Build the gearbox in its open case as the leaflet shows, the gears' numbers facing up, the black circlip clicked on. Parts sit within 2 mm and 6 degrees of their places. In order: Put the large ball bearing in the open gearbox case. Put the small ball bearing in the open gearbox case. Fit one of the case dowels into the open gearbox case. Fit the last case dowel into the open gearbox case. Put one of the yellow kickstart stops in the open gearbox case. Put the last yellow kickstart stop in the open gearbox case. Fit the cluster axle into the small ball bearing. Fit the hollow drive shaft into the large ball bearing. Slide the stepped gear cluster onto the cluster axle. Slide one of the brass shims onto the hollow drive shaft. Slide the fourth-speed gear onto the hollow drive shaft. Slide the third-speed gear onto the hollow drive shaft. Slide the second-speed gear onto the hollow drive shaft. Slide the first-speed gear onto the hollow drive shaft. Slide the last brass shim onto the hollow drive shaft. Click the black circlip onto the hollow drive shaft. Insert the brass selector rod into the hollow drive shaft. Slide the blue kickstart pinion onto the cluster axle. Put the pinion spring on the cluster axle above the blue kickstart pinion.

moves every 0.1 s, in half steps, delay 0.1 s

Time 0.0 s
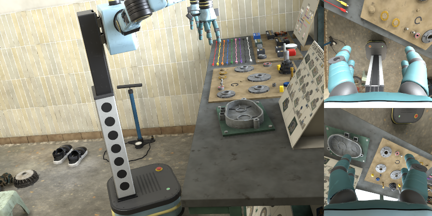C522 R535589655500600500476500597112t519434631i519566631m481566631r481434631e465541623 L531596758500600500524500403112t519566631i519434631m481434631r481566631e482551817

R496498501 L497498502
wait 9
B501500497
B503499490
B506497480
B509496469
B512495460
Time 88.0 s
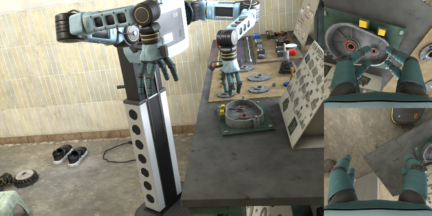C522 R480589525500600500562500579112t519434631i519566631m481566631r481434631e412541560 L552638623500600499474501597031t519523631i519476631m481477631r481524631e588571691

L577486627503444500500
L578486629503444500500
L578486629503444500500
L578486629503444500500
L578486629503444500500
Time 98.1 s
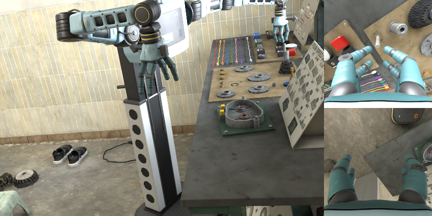C522 R480589525500600500562500579112t519434631i519566631m481566631r481434631e412541560 L643630765500600500436500423024t519520631i519480631m481480631r481520631e568564757

L498530501
L498528501
L498520501
L498514501
hold
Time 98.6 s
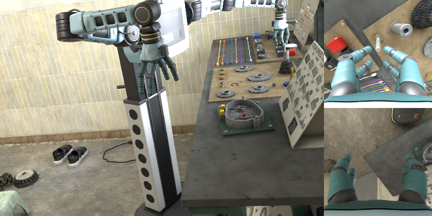C522 R480589525500600500562500579112t519434631i519566631m481566631r481434631e412541560 L643636765500600500436500423024t519520631i519480631m481480631r481520631e569565756

L497502500
hold
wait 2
Lt500495500i500505500m500505500r500496500
hold
Lt500495500i500505500m500505500r500496500
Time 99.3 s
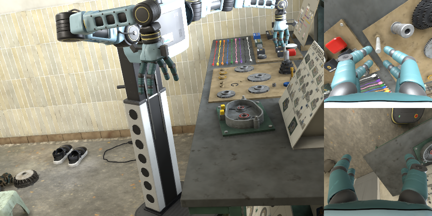C522 R480589525500600500562500579112t519434631i519566631m481566631r481434631e412541560 L643637765500600500436500423019t519517631i519482631m481482631r481519631e569565756

Lt500495500i500505500m500505500r500496500
Lt500495500i500505500m500505500r500496500
Lt500495500i500505500m500505500r500496500
Lt500500499i500500499m500505500r500496500
Lt500500499i500500499m500505500r500496500
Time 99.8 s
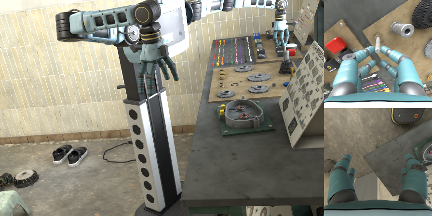C522 R480589525500600500562500579112t519434631i519566631m481566631r481434631e412541560 L643637765500600500436500423009t519512632i519486632m481489631r481513631e569565756

Lm500505500r500496500
Lm500505500r500496500
Lm500503500r500496500
Lr500496500
Lr500499500
Lt500496498i500507497m500508496r500494497
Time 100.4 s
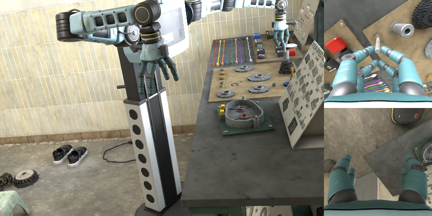C522 R480589525500600500562500579112t519434631i519566631m481566631r481434631e412541560 L643637765500600500436500423010t519512631i519486631m481494632r481508631e569565756

Lt500492497i500513495m500514493r500488494
Lt500490496i500516493m500517491r500485492
L497482500
L497456500
L492424496
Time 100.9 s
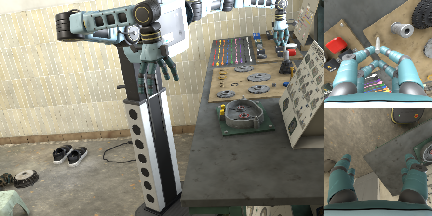C522 R480589525500600500562500579112t519434631i519566631m481566631r481434631e412541560 L643635765500600500436500423007t519511630i519488630m481496631r481507630e568565757

L486396488499502498500
L466394468499506498500
Re500500500 L441416442500512500500e444496542
L420448418501518502500e434502545
L408476402501520502500e434506542
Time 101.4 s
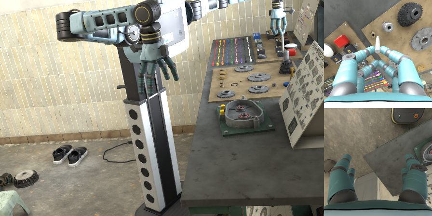C522 R480589525500600500562500579112t519434631i519566631m481566631r481434631e412541560 L636617757501600500432501427007t518511630i519488630m481496631r481507630e559563764

L404492394498522501500e441504535
L404500390498522501500e448504524
L404502387497522502500e460502520
L404502387497522502500e471502512
L406502386498522504500e483502508
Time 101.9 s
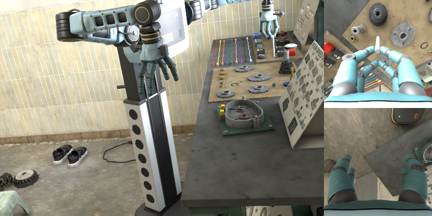C522 R480589525500600500562500579112t519434631i519566631m481566631r481434631e412541560 L617616735502600501422502438007t518511630i519488630m481496631r481507630e548564770

L409502383498524504500
L410502382498522504500
L413502383497522502500
L415504381497522502500
L416504380497524502500
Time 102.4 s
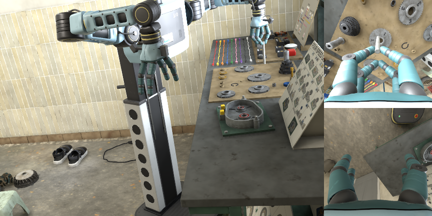C522 R480589525500600500562500579112t519434631i519566631m481566631r481434631e412541560 L600617711501600501413501451007t518511630i519488630m481496631r481507630e550563769

L420504378497524502500
L421502377498524501500
L423502375498522501500
L424502374498522501500
L426504373497522502500
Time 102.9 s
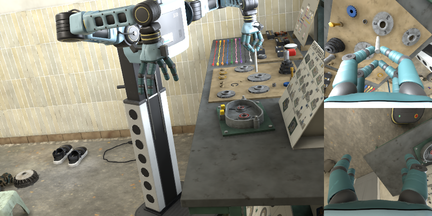C522 R480589525500600500562500579112t519434631i519566631m481566631r481434631e412541560 L585618686501600501406502466007t518511630i519488630m481496631r481507630e565563760

Re500498500 L428504372497524502500e599498392
L431502369497524502500
L434502370498522501500
L436502370498522501500
L438504369498522501500
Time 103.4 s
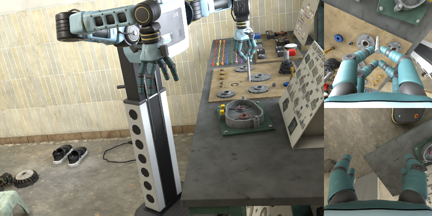C522 R480589525500600500562500579112t519434631i519566631m481566631r481434631e412540560 L572618659501600500402501481007t518511630i519488630m481496631r481507630e584563734

L440502368498524501500
L441502366498522501500e527500341
L442506368498522501500e513500345
L446512370497522500500e496502352
L454522387497520500500e487508374
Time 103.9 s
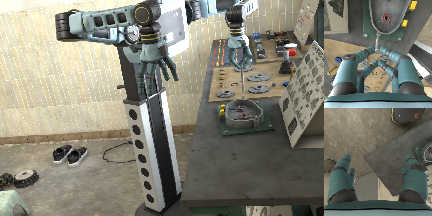C522 R480589525500600500562500579112t519434631i519566631m481566631r481434631e412540560 L561619632500600501400501497007t518511630i519488630m481496631r481507630e590563702

L465536418496514501500
L478536451
L489526478
L495512494497502500500
hold
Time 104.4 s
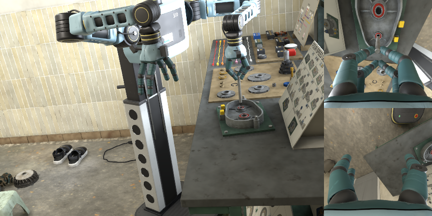C522 R480589525500600500562500579112t519434631i519566631m481566631r481434631e412541560 L556625620500600500400500503007t518511630i519488630m481496631r481507630e588565690

hold
hold
hold
hold
L502500506
hold
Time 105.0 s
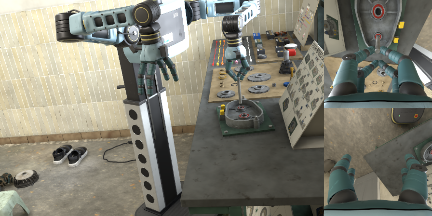C522 R480589525500600500562500579112t519434631i519566631m481566631r481434631e412541560 L556625620501600500400501504007t518511630i519488630m481496631r481507630e588565690

hold
hold
hold
L498506504
L498512504
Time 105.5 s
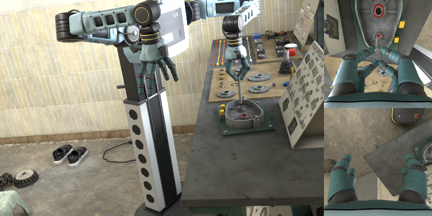C522 R480589525500600500562500579112t519434631i519566631m481566631r481434631e412541560 L556626620501600500400501504007t518511630i519488630m481496631r481507630e588566690

L498518504
L498518504
L500516503
L500512503
L500510503
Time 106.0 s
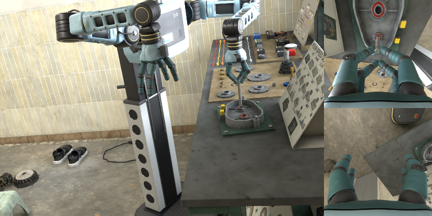C522 R480589525500600500562500579112t519434631i519566631m481566631r481434631e412541560 L556629620501600500400501504007t518511630i519488630m481496631r481507630e588567690

L500510503
L500508503
L500506503
hold
hold
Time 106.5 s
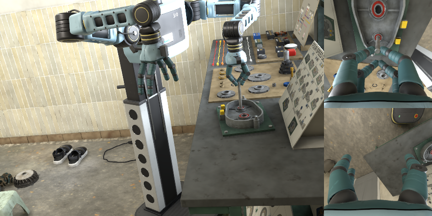C522 R480589525500600500562500579112t519434631i519566631m481566631r481434631e412541560 L556631620500600500400500504007t518511630i519488630m481496631r481507630e588568690

hold
L500504503
L500510503
L500514503
L500514503
L498510504
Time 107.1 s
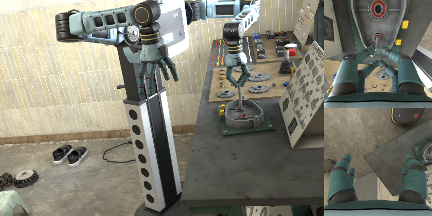C522 R480589525500600500562500579112t519434631i519566631m481566631r481434631e412541560 L556633620501600500400501504007t518511630i519488630m481496631r481507630e587569690

hold
hold
hold
hold
L501500502501500502500t500495498i500507497m500508496r500492496
Lt500499500i500499500m500501500r500501500
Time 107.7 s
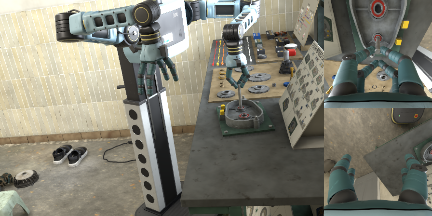C522 R480589525500600500562500579112t519434631i519566631m481566631r481434631e412541560 L556634620501600499400501504007t518511630i519488630m481496631r481507631e587569690

Lt500502500i500498500m500498500r500502500
Lt500505500i500496500m500496500r500504500
Lt500510500i500492500m500486500r500510500
Lm500486500
L498500504t500504501i500497501r500508500
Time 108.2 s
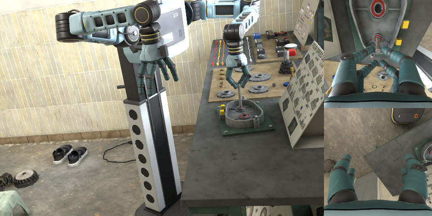C522 R480589525500600500562500579112t519434631i519566631m481566631r481434631e412541560 L556634620500600500400500504020t518518630i519481630m481488631r481514631e587569690

hold
hold
hold
hold
hold
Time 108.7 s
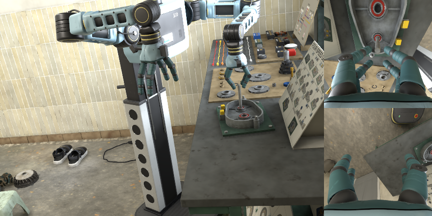C522 R480589525500600500562500579112t519434631i519566631m481566631r481434631e412541560 L556634620500600500400500504024t518520631i519480631m481480631r481520631e587570690

hold
hold
L500470503t500507500i500493500m500493500r500507500
L502440506
L514412525500498500500
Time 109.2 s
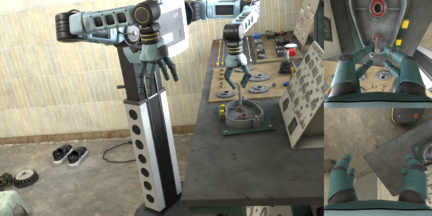C522 R480589525500600500562500579112t519434631i519566631m481566631r481434631e412541560 L556632620500600500400500504030t518523631i519477631m481477631r481523631e588568690

L530404545500494500500
L548428576500490500500
L565462602500486500500
L575492619500482500500
L580506625502482499500
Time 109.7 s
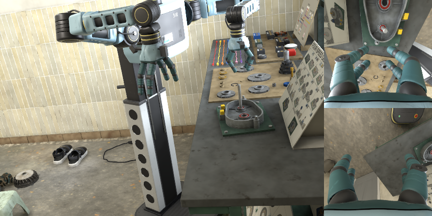C522 R480589525500600500562500579112t519434631i519566631m481566631r481434631e412541560 L564618633500600499400500498038t518527631i519473631m481473631r481527631e590563709

L581512627503482500500
L580514625503482500500
L580514628503482500500
L580514628502482499500
L580514628502482499500
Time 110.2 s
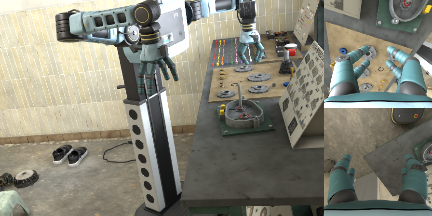C522 R480589525500600500562500579112t519434631i519566631m481566631r481434631e412541560 L581620658500600499401499485038t518527631i519473631m481473631r481527631e583564738

L580514628502482499500
L580514628502482499500
L581514627502480499500
L581514627502480499500
L581516627503482500500
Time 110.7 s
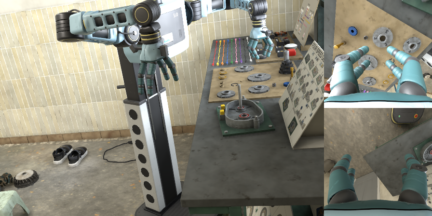C522 R480589525500600500562500579112t519434631i519566631m481566631r481434631e412541560 L598623683500600499404499472038t518527631i519473631m481473631r481527631e569564756

L580514628503482500500
Re502500499 L580514628502482499500e460502533
L580514628502482499500
L580514628502482499500
L578514626502482499500
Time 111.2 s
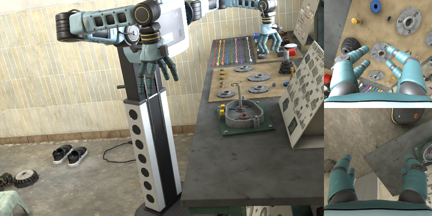C522 R480589525500600500562500579112t519434631i519566631m481566631r481434631e412541560 L615626708499600499408499460038t518527631i519473631m481473631r481527631e561563763

L578514626503482498500
L580514625503482498500
L580514625503482498500
L579518623502482499500
L574526617500482497500
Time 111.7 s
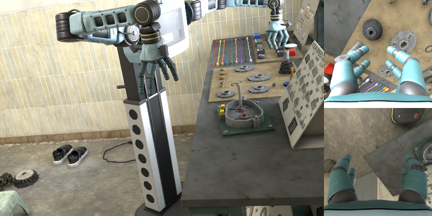C522 R480589525500600500562500579112t519434631i519566631m481566631r481434631e412541560 L631629733499600499414499449038t518527631i519473631m481473631r481527631e562563762

L557536592502486496500
L537544565
L519534535503496498500
L508520517
hold
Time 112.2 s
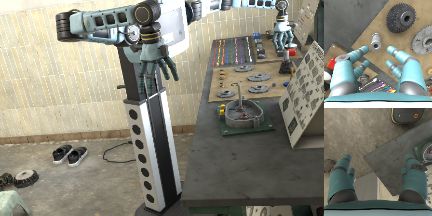C522 R480589525500600500562500579112t519434631i519566631m481566631r481434631e412541560 L641636749499600499418499442038t518527631i519473631m481473631r481527631e567565758

hold
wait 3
L497498500
L498498497
hold
L498498497
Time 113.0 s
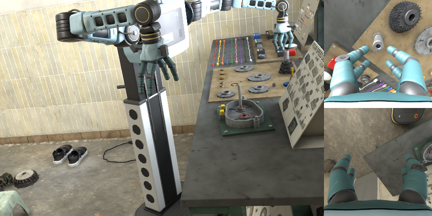C522 R480589525500600500562500579112t519434631i519566631m481566631r481434631e412541560 L641637749500600500418500442038t518527631i519473631m481473631r481527631e567565758

hold
hold
hold
L497510502
L498522504
L498528504
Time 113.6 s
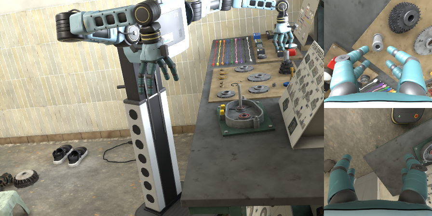C522 R480589525500600500562500579112t519434631i519566631m481566631r481434631e412541560 L641638749500600500418500442038t518527631i519473631m481473631r481527631e567565758

L497528502
L498520501
L497514500
hold
hold
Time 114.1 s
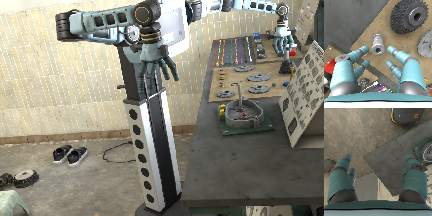C522 R480589525500600500562500579112t519434631i519566631m481566631r481434631e412541560 L641642749500600500418500442038t518527631i519473631m481473631r481527631e568565757

hold
hold
Lt500495500i500506500m500505500r500495500
hold
Lt500495500i500506500m500505500r500495500
Lt500495500i500506500m500505500r500495500
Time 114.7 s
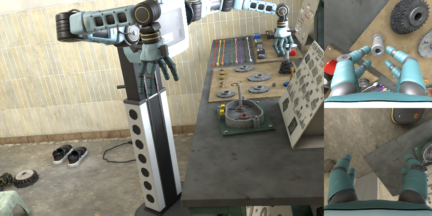C522 R480589525500600500562500579112t519434631i519566631m481566631r481434631e412541560 L641643749500600500418500442028t518522631i519478631m481477631r481523631e568565757

Lt500495500i500506500m500505500r500495500
Lt500497500i500501500m500505500r500495500
Lt500500499m500505500r500495500
Lm500505500r500495500
Lm500505500r500495500
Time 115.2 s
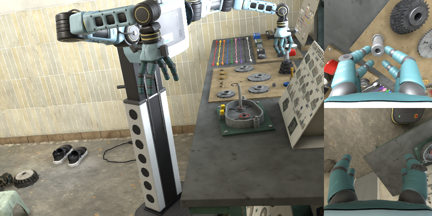C522 R480589525500600500562500579112t519434631i519566631m481566631r481434631e412541560 L641643749500600500418500442025t518521631i519479632m481484631r481516631e568565757

Lm500505500r500495500
Lt500501500m500505500r500495500
Lm500505500r500495500
Lm500505500r500495500
Lm500505500r500495500
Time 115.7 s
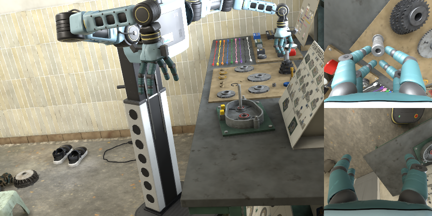C522 R480589525500600500562500579112t519434631i519566631m481566631r481434631e412541560 L641643749500600500418500442026t518522631i519479632m481492631r481509631e568565757

Li500502499m500503500r500497500
Lt500495499i500510497m500507497r500494497
Lt500490497i500517494m500513493r500487493
Lt500487496i500521492m500518490r500482490
L498484501m500517490
L498458501t500487496m500518490
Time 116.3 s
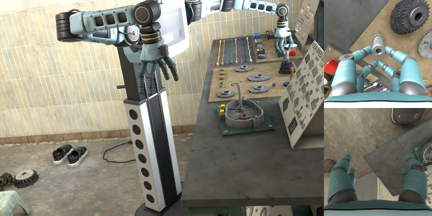C522 R480589525500600500562500579112t519434631i519566631m481566631r481434631e412541560 L641643749500600500418500442022t518520631i519482631m481495630r481506630e568565757

L496422498m500517490
L495390494i500520492
L487384472500502500500
L478392441500506500500
L468424409500510500500
